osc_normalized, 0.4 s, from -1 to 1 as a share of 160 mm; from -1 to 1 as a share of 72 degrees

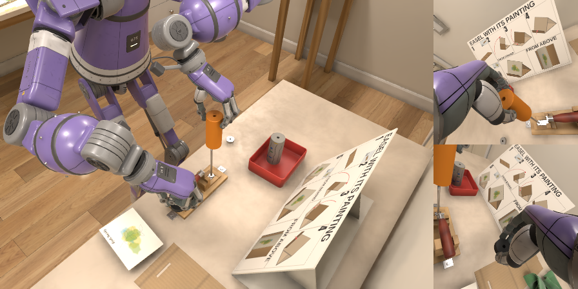R 559 -278 183, 0 1 -100, 72 70 0, 26, tips 16 25 124, 24 66 125, 6 66 125, -10 43 56. L 477 -83 244, 0 0 -100, -92 -40 0, 35, tips 15 -21 124, 24 -71 125, 6 -71 125, -10 -43 56. Base. Camera 887 -520 803, -46 50 -74, 72 69 2

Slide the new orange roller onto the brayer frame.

[0.000, 0.000, 0.000, 0.000, 0.000, 0.000, 0.78, 0.000, 0.000, 0.000, 0.000, 0.000, 0.000, 0.000, 0.000, 0.000, 0.000, 0.000, 0.000, -0.015, -0.025, -0.042, 0.000, 0.000, 0.000, 0.58, 0.000, 0.000, 0.000, 0.000, 0.000, 0.000, 0.000, 0.000, 0.000, 0.000, 0.000, 0.000, 0.000, 0.000, 0.000]
